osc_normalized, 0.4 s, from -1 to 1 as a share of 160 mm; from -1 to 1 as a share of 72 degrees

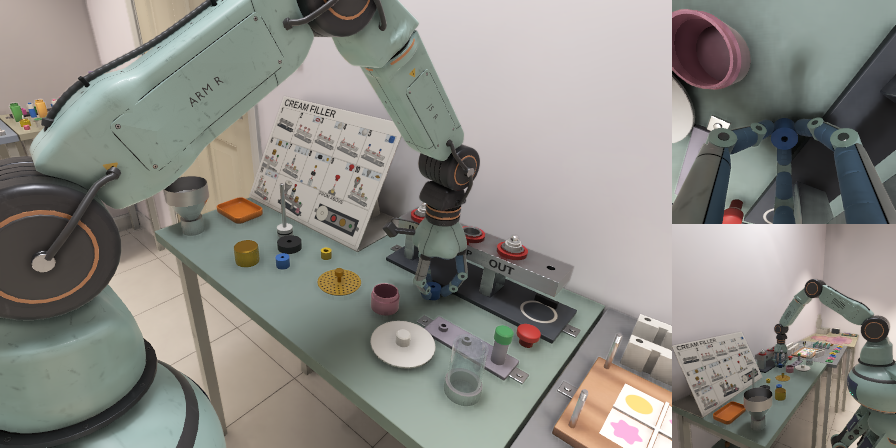R 463 -283 21, 1 -1 -100, 93 -38 1, 27, tips 0 -21 147, 20 11 147, -17 10 147. Base. Camera -219 -379 519, 81 35 -48, 40 -92 0

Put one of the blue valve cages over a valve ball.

[-0.004, -0.004, 0.037, 0.000, 0.000, 0.000, 0.86, 0.000, 0.060, -0.023, -0.061, -0.040, -0.029, 0.076, -0.041, -0.035, 0.000, 0.000, 0.000]
